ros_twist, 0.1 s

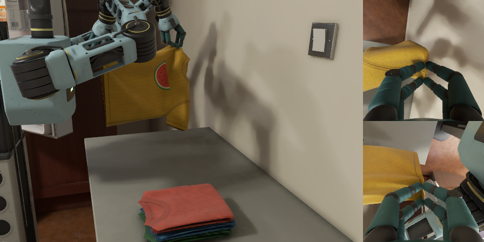R 213 209 1156, -21 37 -91, -94 -34 8, 0, tips 19 -9 128, 19 6 127, -19 8 129, -19 -7 128. L 531 350 1181, 41 22 -88, 85 25 46, 0, tips 19 10 129, 19 -5 127, -19 -8 128, -19 8 129. Base. Camera 233 -1050 1292, 22 93 -30, 98 -22 2

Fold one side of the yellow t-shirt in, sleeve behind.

right_twist: {linear: {x: 0.000, y: 0.000, z: 0.000}, angular: {x: 0.00, y: 0.00, z: 0.00}}
right_gripper: {position: 0.000}
right_thumb: {thumb_x: 0.000, thumb_y: 0.000, thumb_z: 0.000}
right_index: {index_x: 0.000, index_y: 0.000, index_z: 0.000}
right_middle: {middle_x: 0.000, middle_y: 0.000, middle_z: 0.000}
right_ring: {ring_x: 0.000, ring_y: 0.000, ring_z: 0.000}
left_twist: {linear: {x: 0.000, y: 0.000, z: 0.000}, angular: {x: 0.00, y: 0.00, z: 0.00}}
left_gripper: {position: 0.000}
left_thumb: {thumb_x: 0.000, thumb_y: 0.000, thumb_z: 0.000}
left_index: {index_x: 0.000, index_y: 0.000, index_z: 0.000}
left_middle: {middle_x: 0.000, middle_y: 0.000, middle_z: 0.000}
left_ring: {ring_x: 0.000, ring_y: 0.000, ring_z: 0.000}
cmd_vel: {linear: {x: 0.000, y: 0.000}, angular: {z: 0.00}}
